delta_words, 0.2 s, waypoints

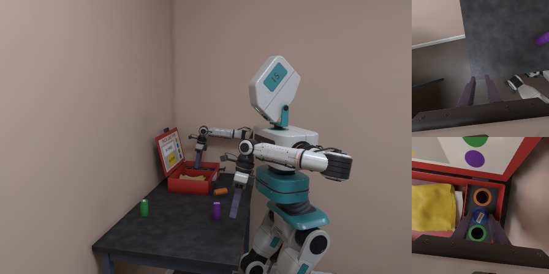R -58 597 2023, -17 99 4, 22 0 98, 48. L 107 497 1059, -20 98 -4, 22 9 97, 29. Base. Camera 669, 0 19 98, 100 0 0

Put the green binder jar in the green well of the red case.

R up 6 L right 0 B500500500
